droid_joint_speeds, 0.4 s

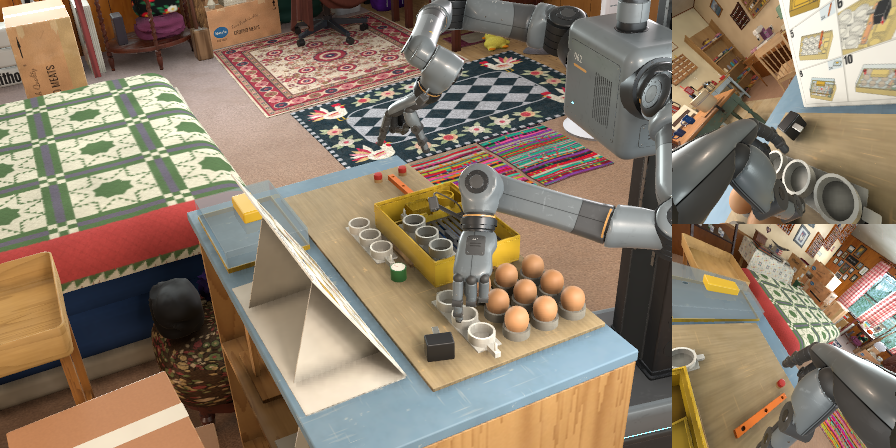R joints 87 59 -73 106 -115 104 -70, 528 -130 940, -1 0 -100, 66 -75 -1, 71, tips 16 -13 122, 29 106 124, 6 43 75, -13 41 66. L joints 24 59 -30 112 26 -106 99, 555 372 838, 0 1 -100, -43 -90 -1, 40, tips 17 -7 123, 27 -85 125, 6 -43 75, -13 -40 67. Torso joints 558. Base. Camera 950 1445 1704, -13 -85 -51, -98 20 -9

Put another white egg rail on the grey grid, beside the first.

[0.00, 0.00, 0.00, 0.00, 0.00, 0.00, 0.00, 0.26, 0.000, 0.000, 0.000, 0.000, 0.000, 0.000, 0.000, 0.000, 0.000, 0.000, 0.000, 0.000, -0.04, -0.04, -0.07, -0.07, -0.07, 0.10, 0.03, 0.67, 0.000, -0.011, 0.000, -0.001, 0.017, 0.000, 0.000, 0.000, 0.000, 0.000, 0.000, 0.000, 0.000, 0.000, 0.000, 0.000]
